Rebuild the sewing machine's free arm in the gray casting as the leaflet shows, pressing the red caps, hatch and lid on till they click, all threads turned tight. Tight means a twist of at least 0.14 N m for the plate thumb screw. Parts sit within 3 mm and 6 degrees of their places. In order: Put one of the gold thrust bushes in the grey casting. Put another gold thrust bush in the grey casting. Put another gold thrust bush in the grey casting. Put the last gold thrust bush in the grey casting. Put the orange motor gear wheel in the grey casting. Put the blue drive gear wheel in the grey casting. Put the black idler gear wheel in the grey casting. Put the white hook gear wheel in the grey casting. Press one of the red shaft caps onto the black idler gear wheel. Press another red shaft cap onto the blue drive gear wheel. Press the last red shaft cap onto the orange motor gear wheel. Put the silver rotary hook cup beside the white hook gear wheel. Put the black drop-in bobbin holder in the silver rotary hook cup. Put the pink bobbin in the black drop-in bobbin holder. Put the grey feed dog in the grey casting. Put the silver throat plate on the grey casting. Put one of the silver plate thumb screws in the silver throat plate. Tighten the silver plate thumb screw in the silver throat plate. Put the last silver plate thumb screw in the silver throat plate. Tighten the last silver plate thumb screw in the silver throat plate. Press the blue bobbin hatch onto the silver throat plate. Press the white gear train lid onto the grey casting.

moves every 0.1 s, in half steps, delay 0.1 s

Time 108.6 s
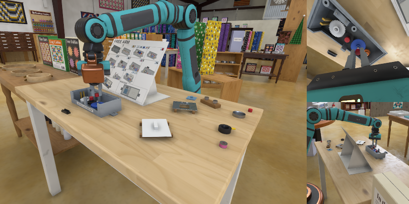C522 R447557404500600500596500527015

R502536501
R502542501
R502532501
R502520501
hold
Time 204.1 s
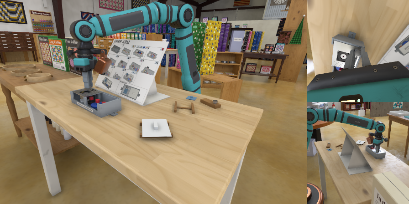C522 R429557431500600500524500597018

R503498501502656499500
R503498501502656499500
R503498500500656500500
R502498501500656500500
R502498501500656500500
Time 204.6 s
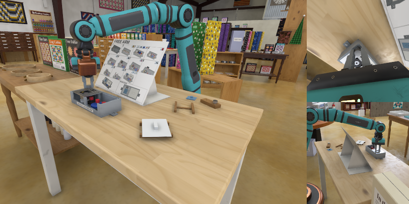C522 R429557431501600500598499521018

R502498500502656500500
R502498500502654500500
R502498500502654500500
R502498499500654500500
R503498501500656500500
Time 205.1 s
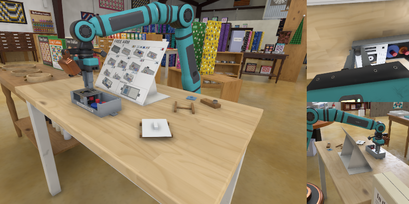C522 R429557431501600500577499437018

R501498501500656500500
R502498501502656501500
R502498501502656501500
R502498500502656500500
R502498500502656500500
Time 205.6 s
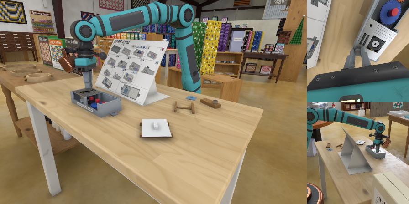C522 R429557431500600499478500403018

R502498501502656500500
R501498502502654499500
R501498502502654499500
R501498501501654499500
R502498501501656498500
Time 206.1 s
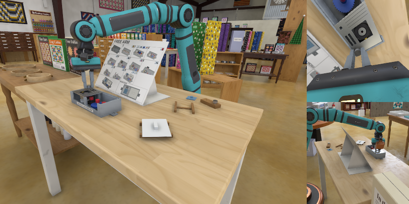C522 R429557431500600500410500457018

R502498501501656498500
R502496502500656498500
R502496502500636500500
R502496501502594499500
R503496501502550499510
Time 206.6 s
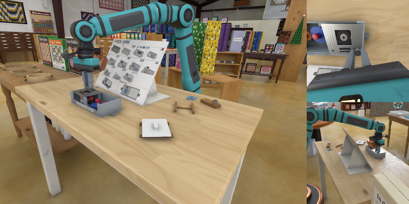C522 R429557431500600500414500551018

R503496501500520500508
hold
R503498500
R503498500500500500500
hold
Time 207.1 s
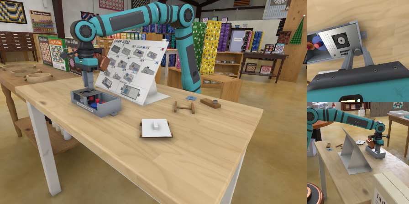C522 R429557431500600500422500563028

hold
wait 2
R501496502500456500500
R501496502500412500500
R501496502500372500500
R503498501500354500500
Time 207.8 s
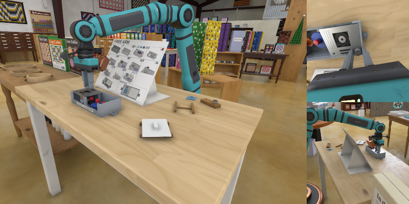C522 R429557431500600500410500543026

R503498501500348500500
R504498499498346500500
R502498500498346502500
R502496500498346501500
R502496501499346502500
